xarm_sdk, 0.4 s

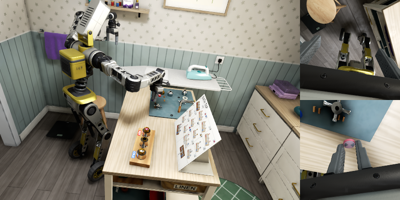R 293 -476 107, -8 3 -100, -31 -95 0, 22. L 378 143 358, 0 0 -100, 0 -100 0, 110. Base. Camera -656 -1219 852, 65 54 -53, 68 -72 11
right.set_servo_cartesian([293.5, -475.5, 107.3, -179.8, 5.1, -17.8])
right.set_gripper_position(170)
left.set_servo_cartesian([378.3, 142.6, 357.9, 179.9, 0.0, 0.0])
left.set_gripper_position(850)
base.move(0.0, 0.0, 0.0)

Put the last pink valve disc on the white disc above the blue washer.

right.set_servo_cartesian([212.9, -538.6, 114.4, -179.9, 8.6, -1.4])
right.set_gripper_position(140)
left.set_servo_cartesian([378.2, 142.6, 357.8, 180.0, 0.0, 0.0])
